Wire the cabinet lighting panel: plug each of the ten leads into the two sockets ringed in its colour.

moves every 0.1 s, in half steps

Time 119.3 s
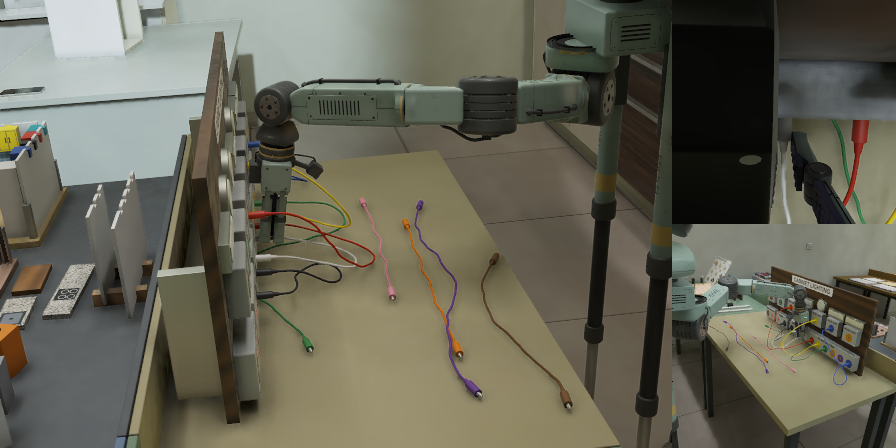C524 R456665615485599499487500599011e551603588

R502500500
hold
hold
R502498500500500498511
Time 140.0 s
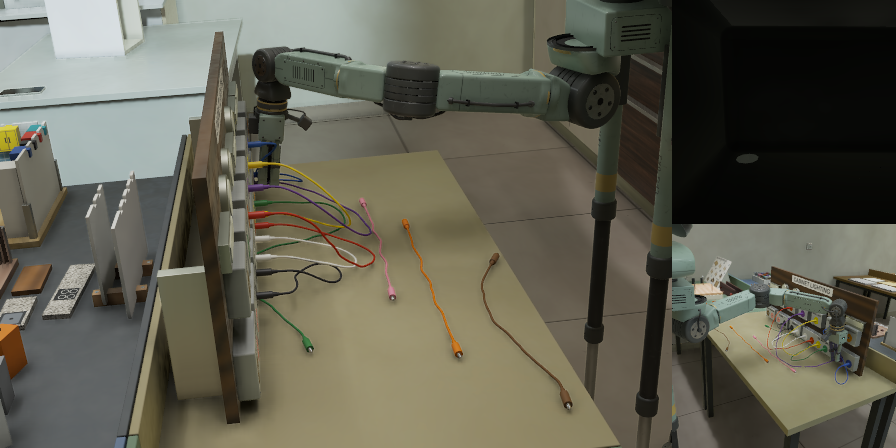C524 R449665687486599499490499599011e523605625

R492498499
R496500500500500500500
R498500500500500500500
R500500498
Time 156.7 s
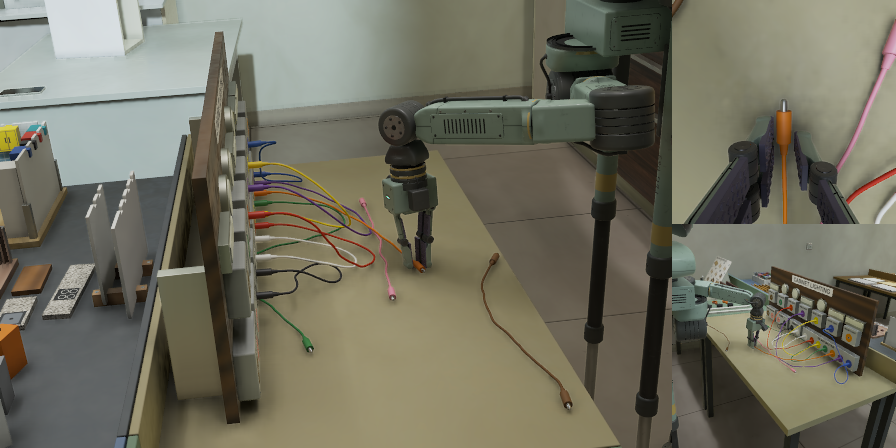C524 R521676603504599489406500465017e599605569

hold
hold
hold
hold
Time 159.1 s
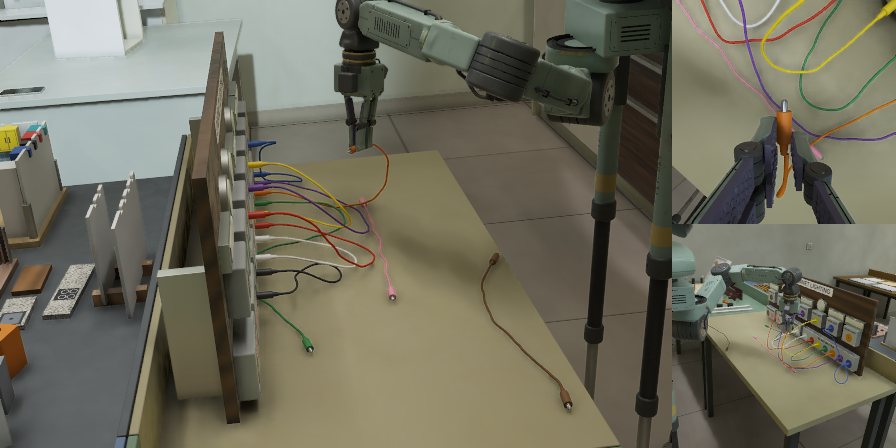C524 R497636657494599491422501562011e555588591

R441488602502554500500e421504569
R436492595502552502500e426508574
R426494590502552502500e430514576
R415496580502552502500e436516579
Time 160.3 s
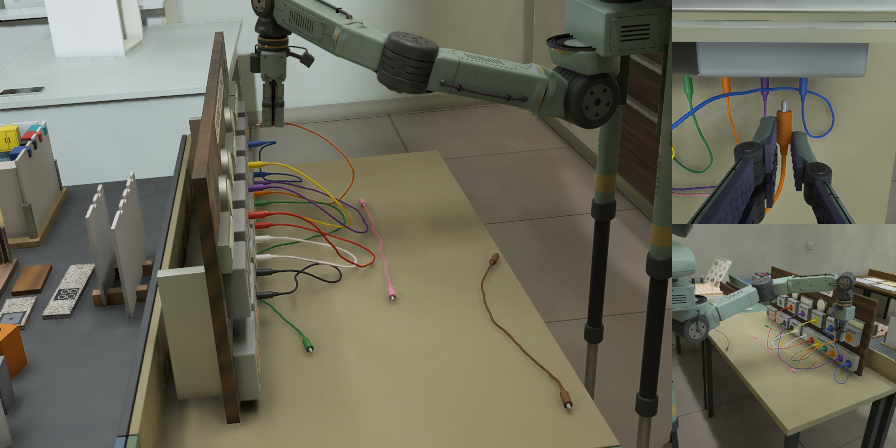C524 R453635694490599499489500599011e523595634

hold
hold
R498502498
hold
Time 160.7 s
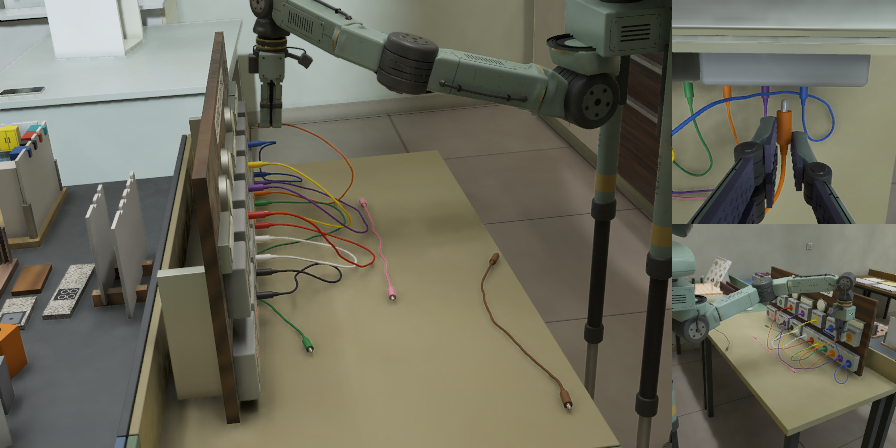C524 R452635694489599499489500599011e523595634

R494500499
R488500497
R486500496
R490500499
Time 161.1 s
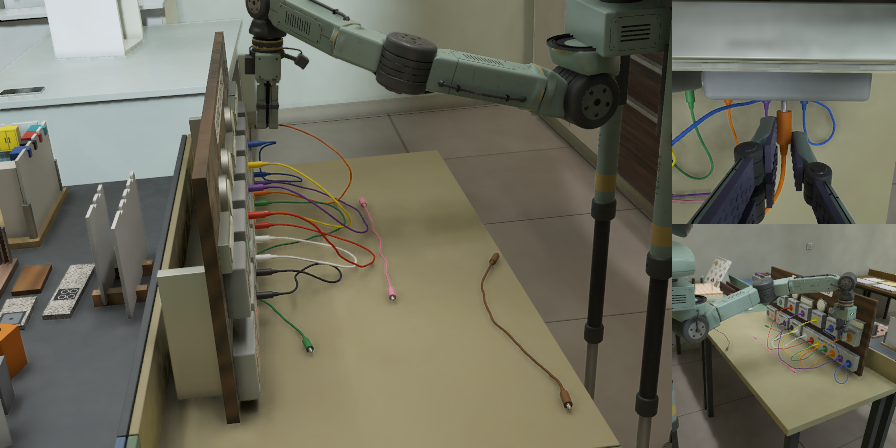C524 R450635693490599499489500599011e522596635

R492500499
R492500499
R492500499
R490500499500500502500
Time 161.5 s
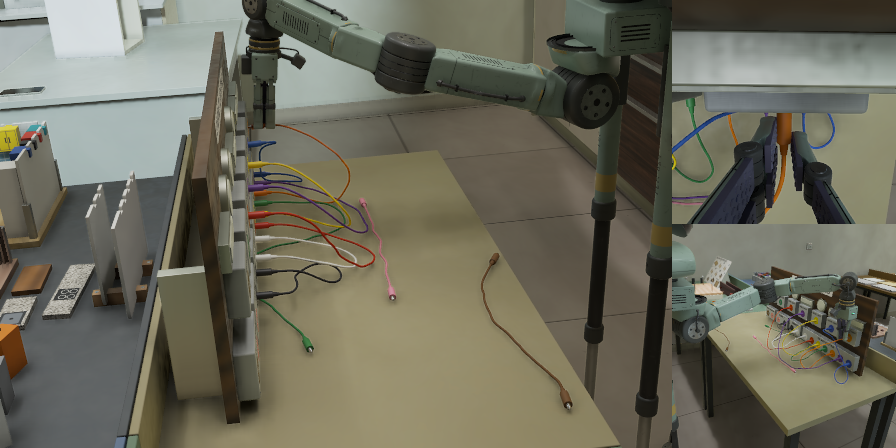C524 R449635693490599499489500599011e522596637

R486502498
R486502496
R484502496
R484502496500498504500
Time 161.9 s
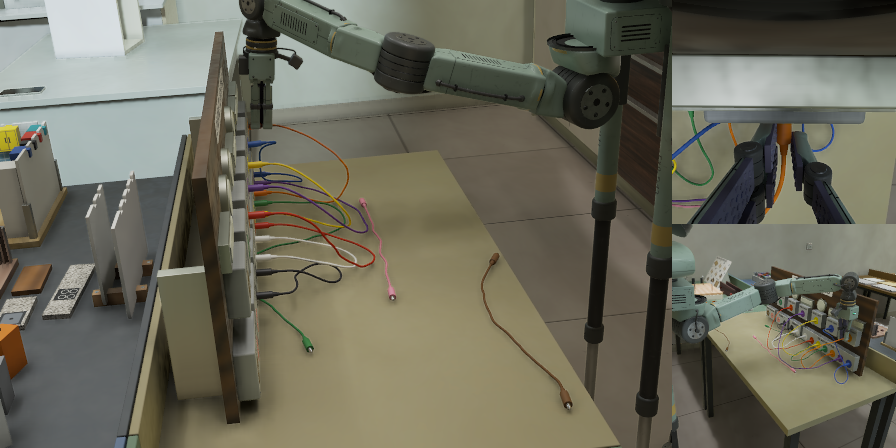C524 R447635693490599499489500599011e521596638

R488502497
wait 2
R492500497
R496500498500500502500
R498500500
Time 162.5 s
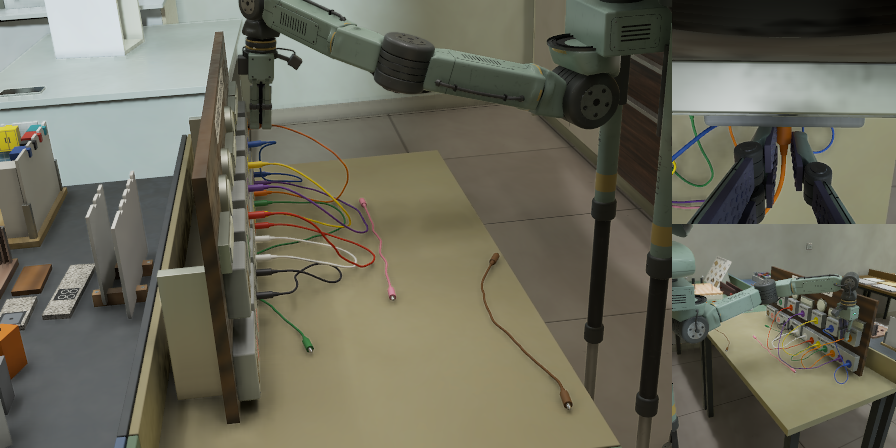C524 R447635693489599499489500599011e521596638

R500500500500500500500
hold
hold
R500500500500500500511
hold
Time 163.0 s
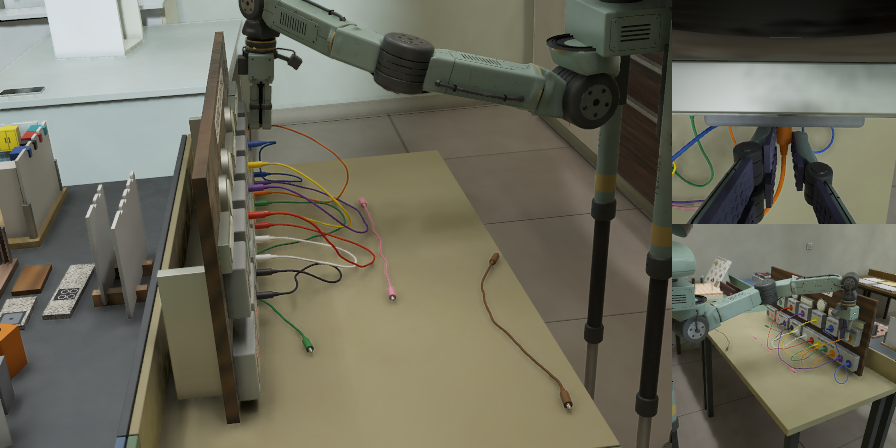C524 R447635693489599499489500599014e521596638

hold
hold
hold
hold
R502492500
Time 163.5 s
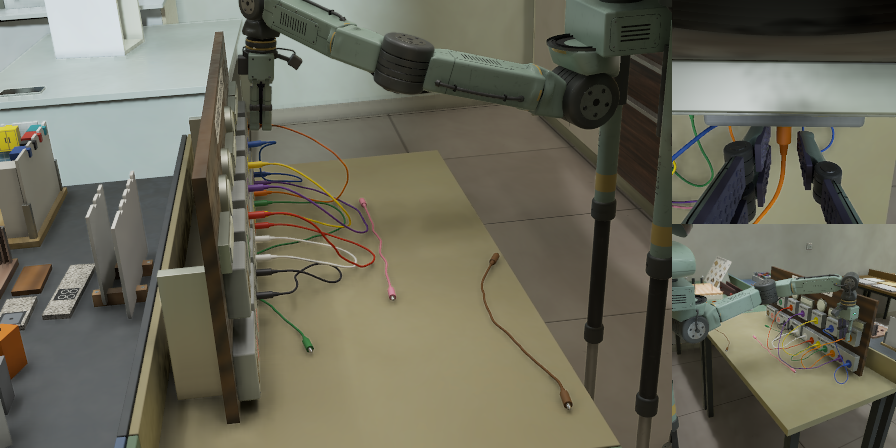C524 R447635693489599499489500599022e521596638

R506476501e506480503
R513456508
R524442517500500504500
R538448535499500506500
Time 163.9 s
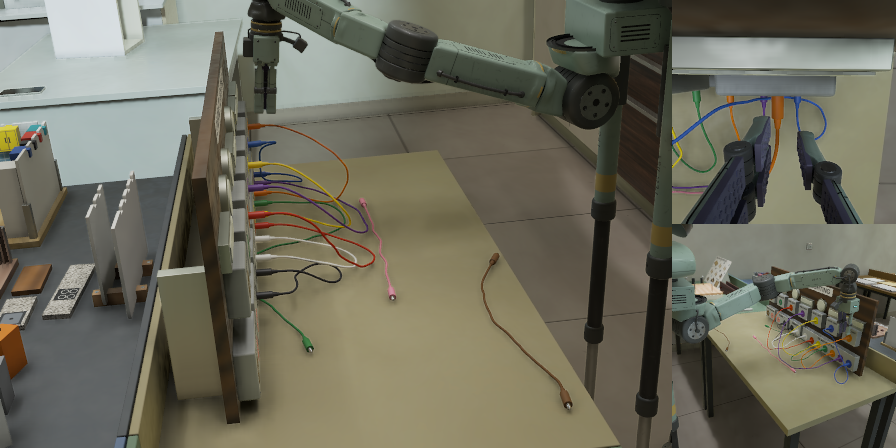C524 R451625696487599498489500599022e523591639

R552466551499500506500
R567494565499500508500e507484495
R577518574499500510500e507486493
R579528578499500510500
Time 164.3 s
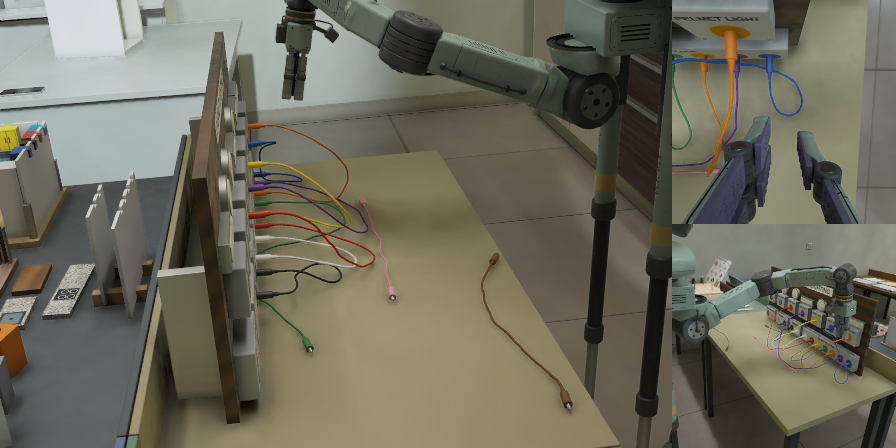C524 R467625711480598497489501599022e525587638

R572532571499500508500
R559528560501500504500
R548520550502500502500
R532514536e498496518
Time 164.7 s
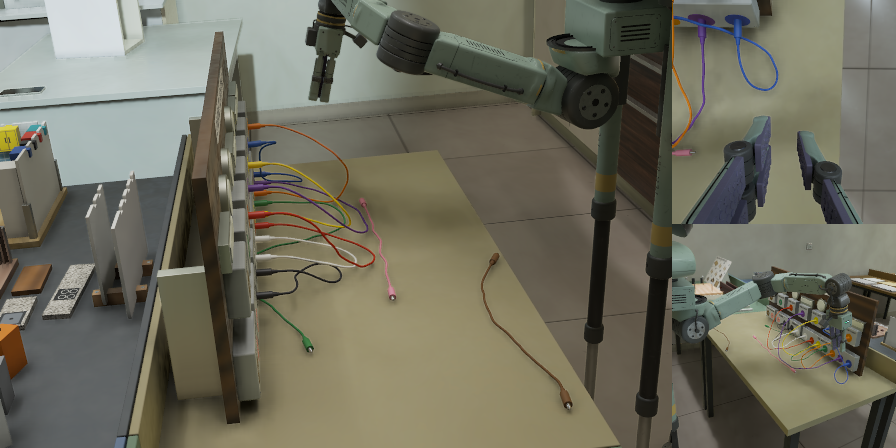C524 R479630724476597497489500599022e524588641

R515510524500502500500
R504506513
R500504504500500500500
hold
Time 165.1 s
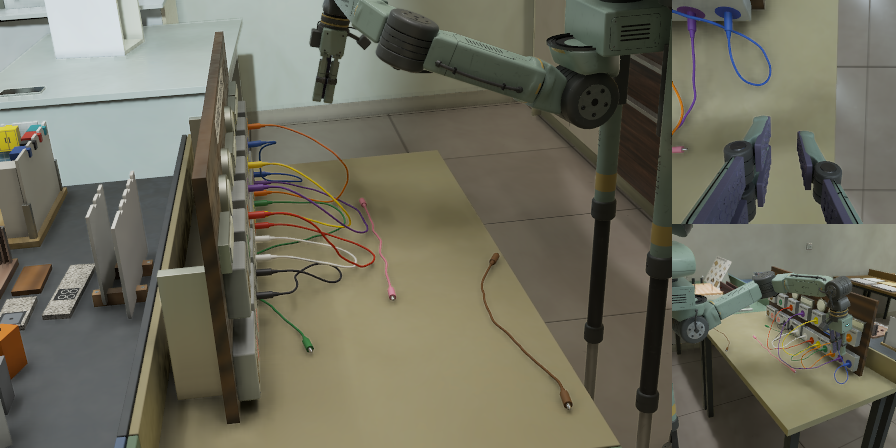C524 R480632726476597497489500599022e523587644

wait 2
B500501500
B500505500
B500510500
B500515499
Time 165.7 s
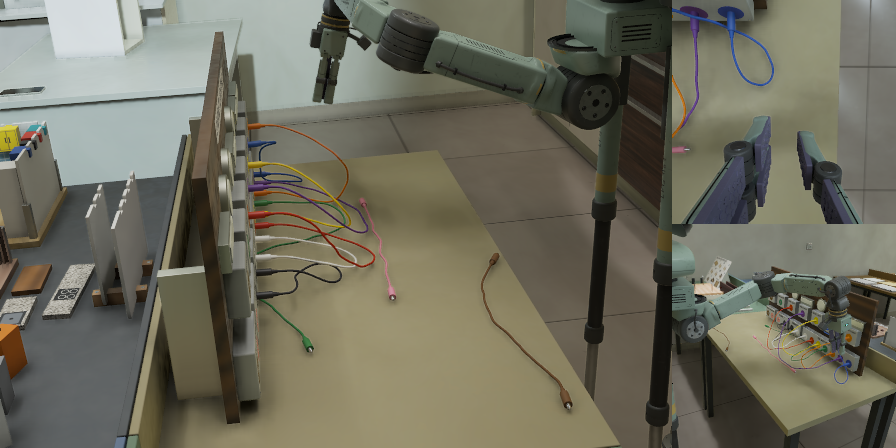C524 R480632725476597497489500599022e524587642

B499520499
B499524499
B500528499
B500531499
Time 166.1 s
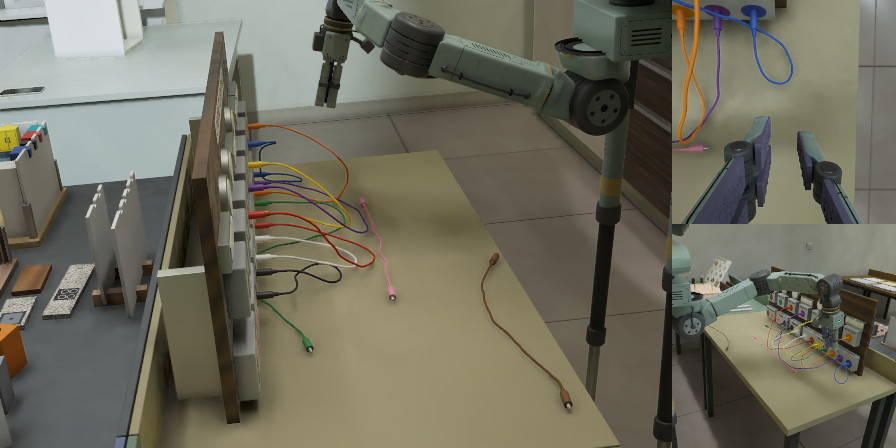C524 R482631715476597497490500599022e525587632

B499535499
B499537499
B500540498
B500540498
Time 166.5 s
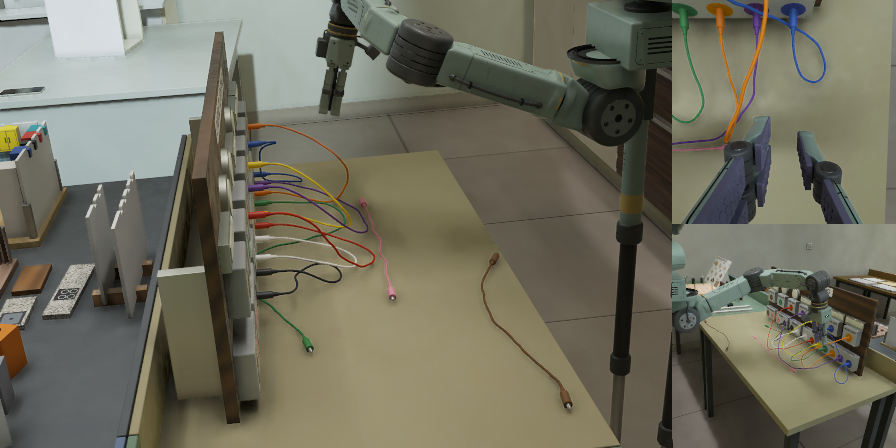C524 R484631701476597497490500599022e527587616

B499542499
B499542499
B499541498
B500541498
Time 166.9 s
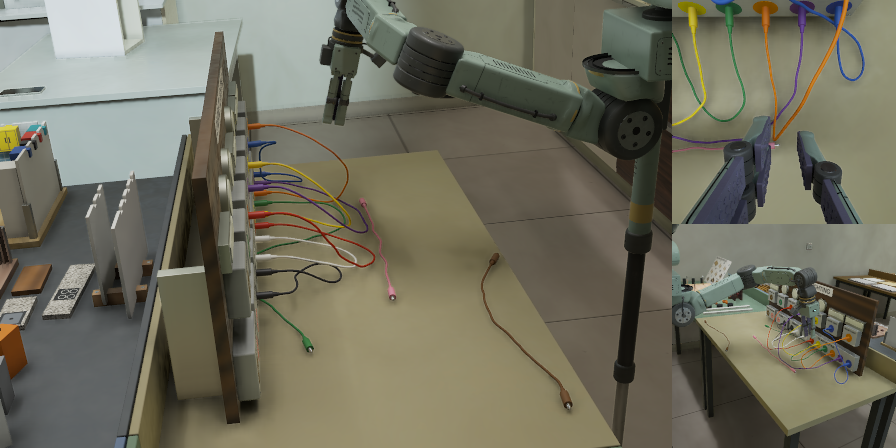C524 R487631681476597497490500600022e529587598

B500540499
B499537499
B499535499
B500532499
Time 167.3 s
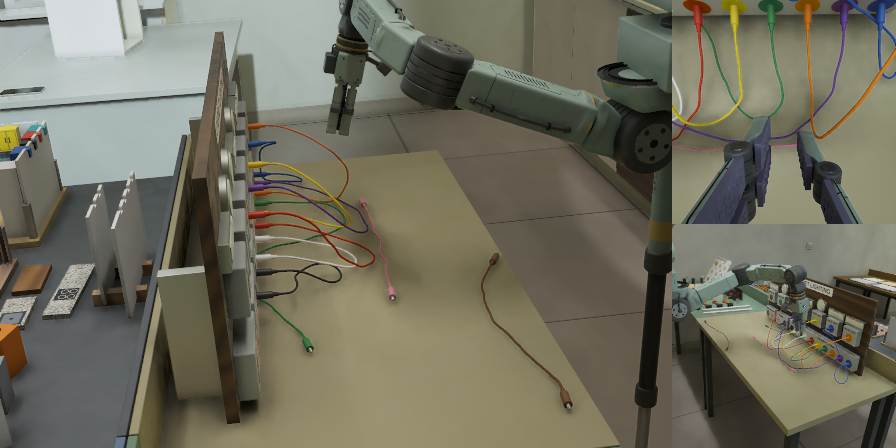C524 R489631666476597497491500600022e531587582

B500529499
B500524499
B500519499
B499515499
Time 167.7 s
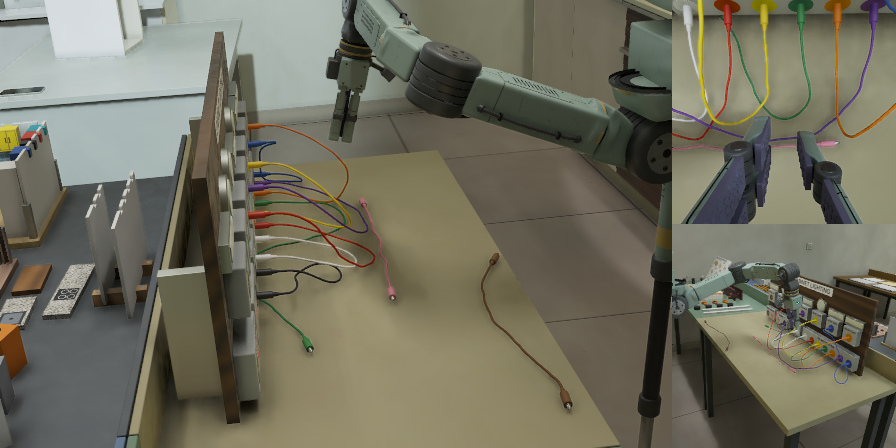C524 R490631655476597498491500600022e532587572

B499511500
B500506500
hold
hold
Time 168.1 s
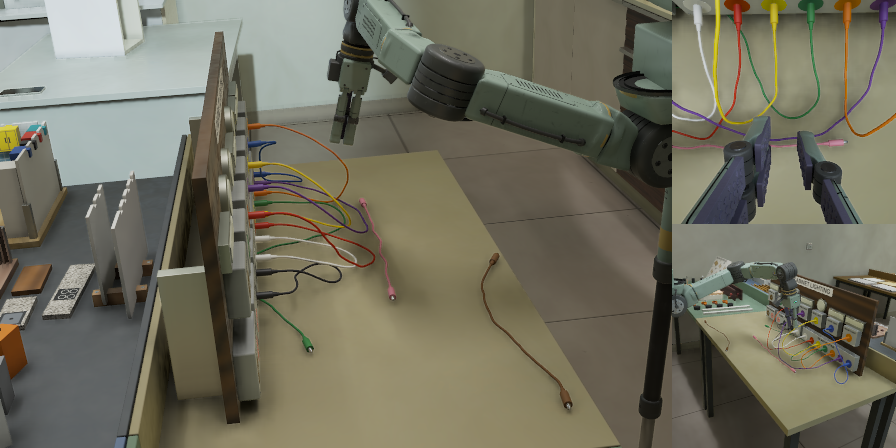C524 R491631652476597498491500600022e533587569

hold
hold
hold
hold
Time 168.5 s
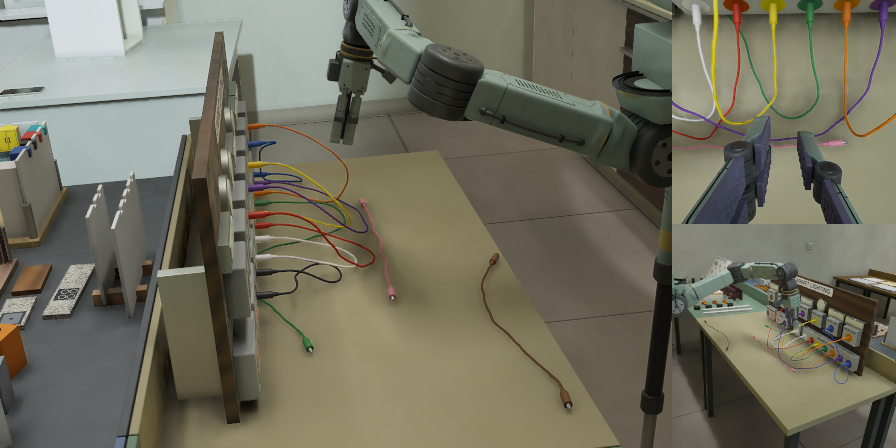C524 R491632652476597498491500600022e533587569

R504486500500508500500
R508474501500516498500
R508478501500522498500
R506494501500524498500
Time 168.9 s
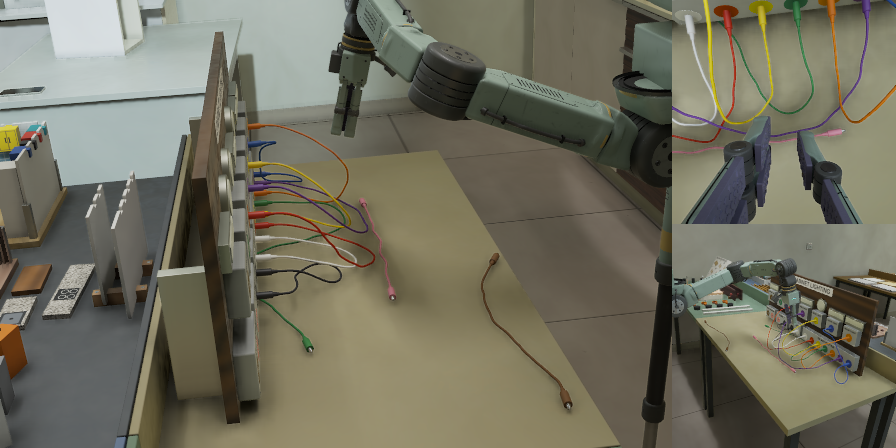C524 R492628652477597500502500600022e533587568

R504514500500532498500
R503530504498540498500e494522485
R508540517499550496500e491528495
R514542530499558496500e487534504
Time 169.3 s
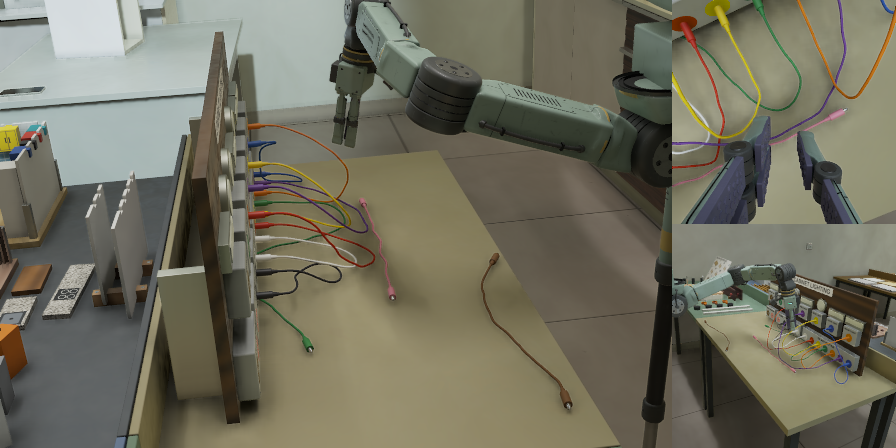C524 R494634655481598507537500593022e532591566

R515542540499564496500e484540516
R515540542497564496500e485536524
R514540546497568496500e486536531
R512540546497568496500e488536535
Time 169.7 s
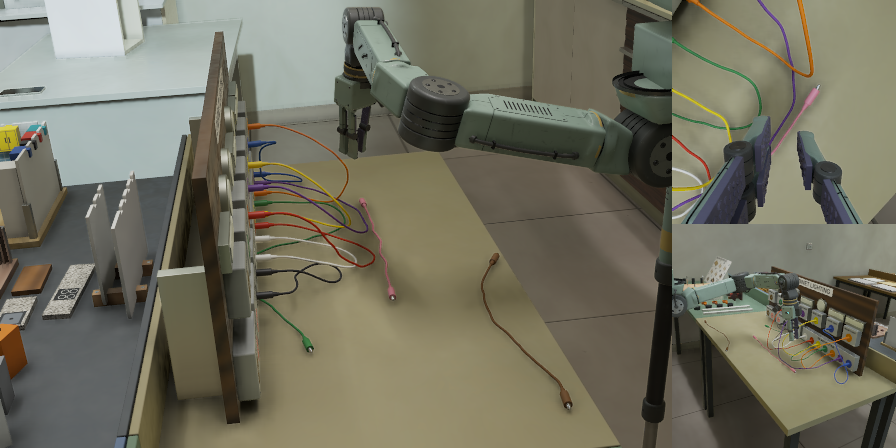C524 R497642663488599512573500568022e528600571

R511540544496566498500e489532539
R511542542496564498500e491532539
R508544531496560498500e494528530
R506550519496552500513
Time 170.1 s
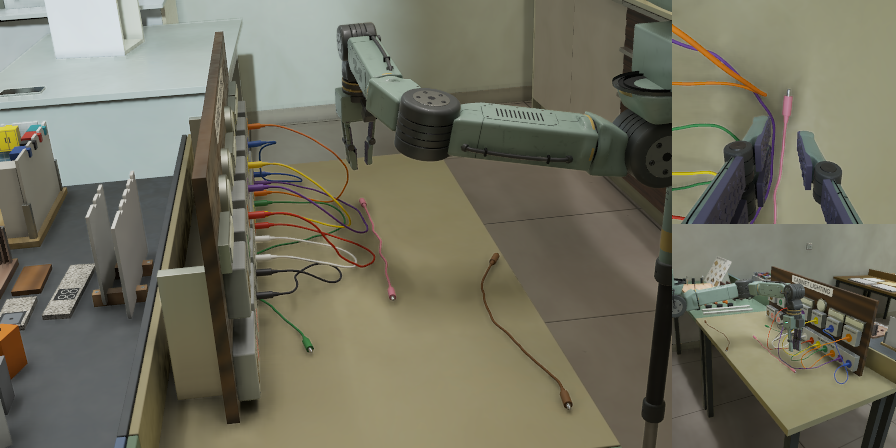C524 R499653673498599512598500521022e526607579

R503558508498532500500
R500558502500514500500
R500546500
R500530500
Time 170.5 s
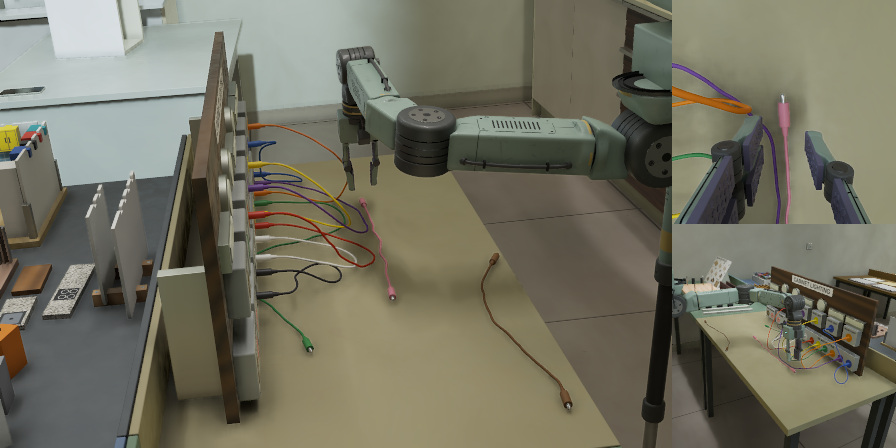C524 R499664673499599512599500510035e525614580

R500516500
hold
hold
hold
R504508499497498506482
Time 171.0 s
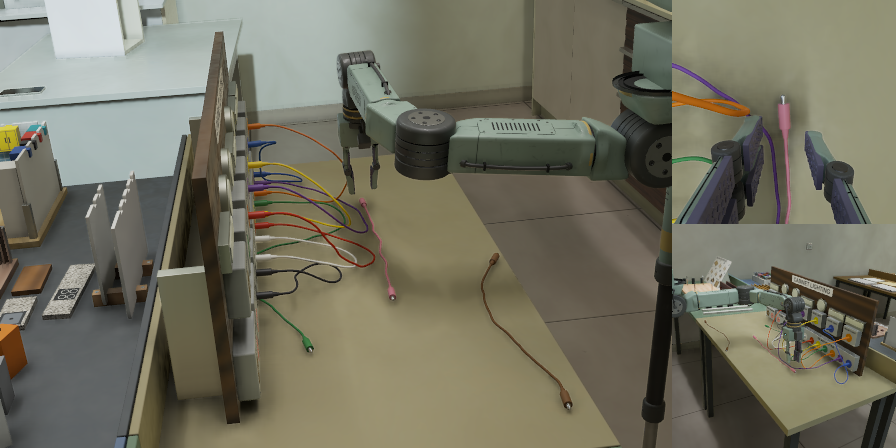C524 R499665673499599512599500511035e525615580

R506520499495494511500e500492498
R506526499494492515500e500490500
R504530499494492517500e502490502
R502530498494494513500e499500506
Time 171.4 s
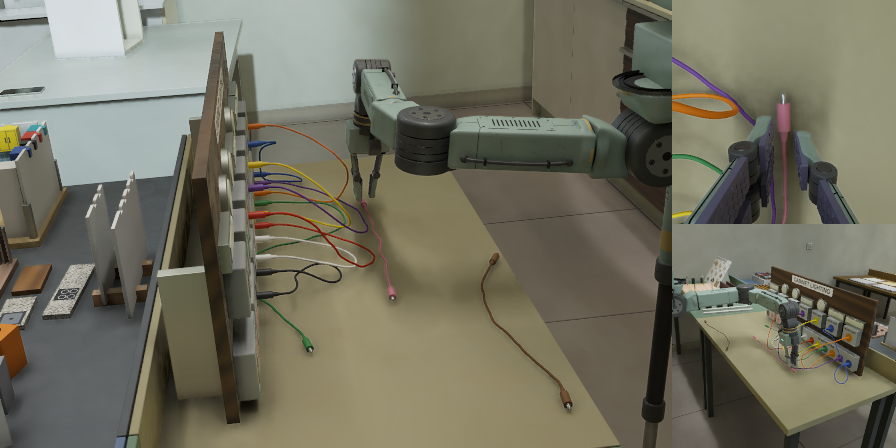C524 R500671673488599507598511515017e526613580

R500526500
R498520500498498502500
R498516500
R498506500500500500500
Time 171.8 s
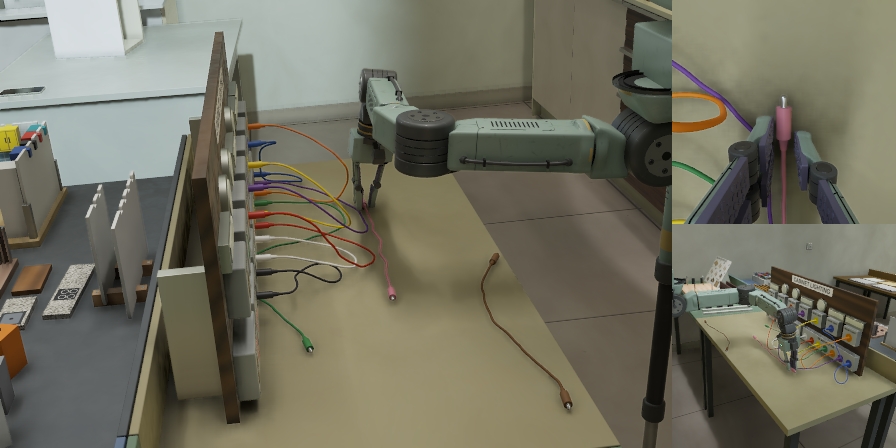C524 R500675673485599505598514517017e525615581

hold
hold
R500502500
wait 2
R500502500500500500483
hold
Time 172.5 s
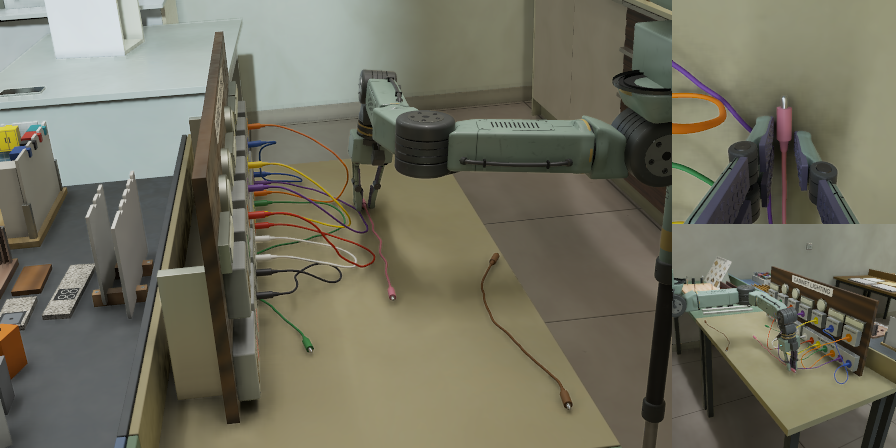C524 R500676673485599505598514517017e525615581

hold
hold
hold
hold
